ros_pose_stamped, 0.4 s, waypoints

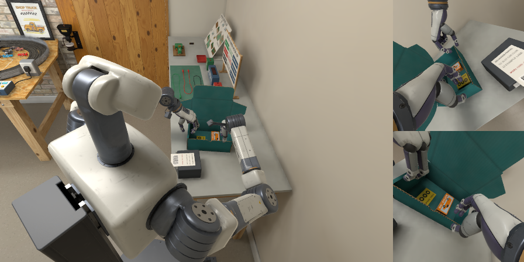R 614 44 118, 0 0 -100, 77 63 0, 26, tips 15 26 125, 24 67 125, 6 67 125, -10 40 67, -22 39 60. L 520 207 119, 0 0 -100, -64 77 0, 32, tips 15 -23 124, 24 -70 126, 6 -70 125, -10 -40 67, -22 -39 60. Base. Camera -76 -330 915, 55 44 -71, 67 -74 5
right_pose: {position: {x: 0.6145, y: 0.0436, z: 0.1178}, orientation: {x: 0.427, y: 0.904, z: 0.000, w: 0.000}}
right_gripper: {position: 0.0262}
right_thumb: {thumb_x: 0.0150, thumb_y: 0.0258, thumb_z: 0.1246}
right_index: {index_x: 0.0239, index_y: 0.0669, index_z: 0.1253}
right_middle: {middle_x: 0.0061, middle_y: 0.0671, middle_z: 0.1251}
right_ring: {ring_x: -0.0098, ring_y: 0.0400, ring_z: 0.0666}
right_little: {little_x: -0.0215, little_y: 0.0385, little_z: 0.0597}
left_pose: {position: {x: 0.5201, y: 0.2066, z: 0.1190}, orientation: {x: -0.339, y: 0.941, z: 0.000, w: 0.002}}
left_gripper: {position: 0.0322}
left_thumb: {thumb_x: 0.0148, thumb_y: -0.0231, thumb_z: 0.1244}
left_index: {index_x: 0.0238, index_y: -0.0703, index_z: 0.1255}
left_middle: {middle_x: 0.0063, middle_y: -0.0703, middle_z: 0.1253}
left_ring: {ring_x: -0.0101, ring_y: -0.0404, ring_z: 0.0666}
left_little: {little_x: -0.0216, little_y: -0.0389, little_z: 0.0600}
base: {forward: 0.0000, left: 0.0000, turn_left: 0.000}

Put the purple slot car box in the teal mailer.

right_pose: {position: {x: 0.6153, y: 0.0431, z: 0.0739}, orientation: {x: 0.427, y: 0.904, z: -0.001, w: 0.000}}
right_gripper: {position: 0.0261}
right_thumb: {thumb_x: 0.0151, thumb_y: 0.0259, thumb_z: 0.1246}
right_index: {index_x: 0.0239, index_y: 0.0677, index_z: 0.1250}
right_middle: {middle_x: 0.0068, middle_y: 0.0671, middle_z: 0.1255}
right_ring: {ring_x: -0.0098, ring_y: 0.0405, ring_z: 0.0662}
right_little: {little_x: -0.0213, little_y: 0.0384, little_z: 0.0596}
left_pose: {position: {x: 0.5200, y: 0.2062, z: 0.0750}, orientation: {x: -0.339, y: 0.941, z: 0.000, w: 0.001}}
left_gripper: {position: 0.0317}
left_thumb: {thumb_x: 0.0146, thumb_y: -0.0236, thumb_z: 0.1246}
left_index: {index_x: 0.0239, index_y: -0.0704, index_z: 0.1252}
left_middle: {middle_x: 0.0062, middle_y: -0.0700, middle_z: 0.1254}
left_ring: {ring_x: -0.0102, ring_y: -0.0404, ring_z: 0.0668}
left_little: {little_x: -0.0209, little_y: -0.0390, little_z: 0.0594}
base: {forward: -0.0001, left: 0.0001, turn_left: 0.000}
